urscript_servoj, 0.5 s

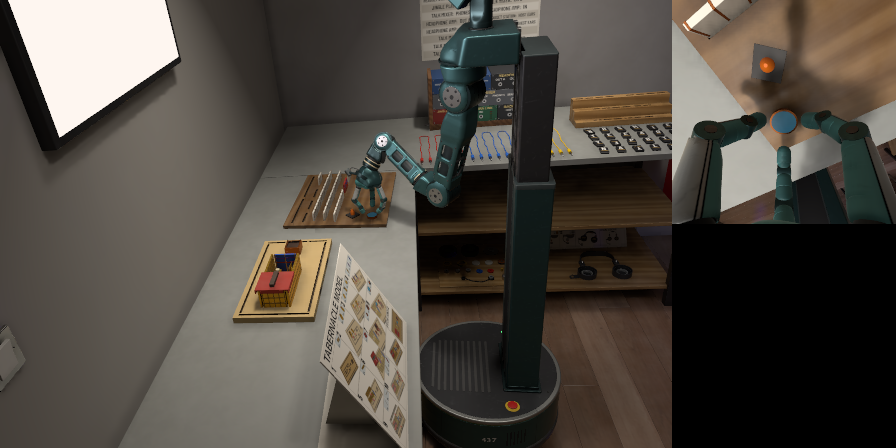R joints 33 6 119 36 -102 132, 397 -133 58, 0 0 -100, -86 -51 0, 47, tips 0 -32 152, 28 16 153, -27 16 152. Torso joints 665. Base. Camera 107 1624 992, 21 -85 -48, -98 -17 -11
servoj([0.5827, 0.1114, 2.0856, 0.6306, -1.7887, 2.2964])
rq_move(173)
set_thumb([0.000, -0.032, 0.152])
set_index([0.028, 0.016, 0.153])
set_middle([-0.027, 0.016, 0.152])
set_torso([0.665])
set_base([0.000, 0.000, 0.0000])

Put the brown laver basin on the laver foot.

servoj([0.5854, 0.0872, 2.0150, 0.6219, -1.7207, 2.2446])
set_thumb([0.000, -0.032, 0.153])
set_middle([-0.027, 0.016, 0.153])
set_base([0.000, 0.000, -0.0003])
